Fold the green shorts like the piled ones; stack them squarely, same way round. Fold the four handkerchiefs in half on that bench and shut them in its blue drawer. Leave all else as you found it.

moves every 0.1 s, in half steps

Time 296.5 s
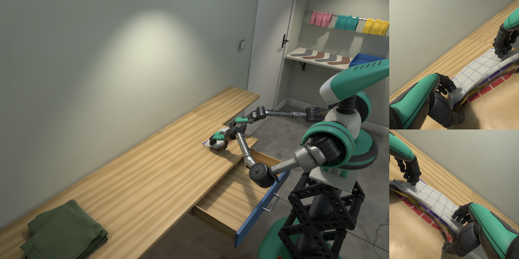C534 R573758630483598501416485553057t515511624i521583625m504583625r488584621l473586609e687721623 L543758595494599516573515433057t515489624i521417625m504417625r487417622l472415609e581720487

hold
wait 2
R500500500 L500500500
R500504500 L500504500
R500506500 L500506500
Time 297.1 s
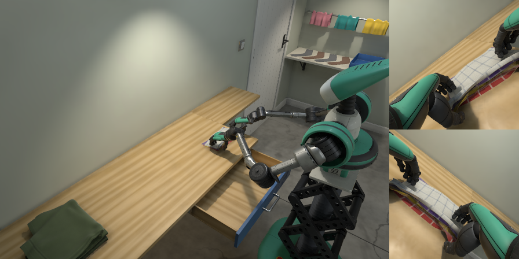C534 R573759630483598501416485553057t515511624i521583625m504583625r488584621l473586609e687721623 L543758595494599516573515433057t515489624i521417625m504417625r487417622l472415609e581720487

R500506500 L500506500
R499504498 L501504502
R499504498 L501504502
R500504500 L500504500
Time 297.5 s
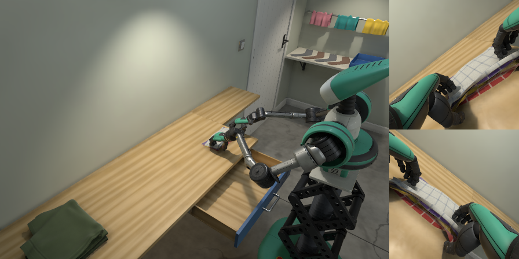C534 R573760630483598501416485553057t515511624i521583625m504583625r488584621l473586609e687721623 L543760596494599516573515433057t515489624i521417625m504417625r487417622l472415609e582721487

L500502500
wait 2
R500500500 L500500500
R500502500 L500502500
R499506498 L500504500
L500506500
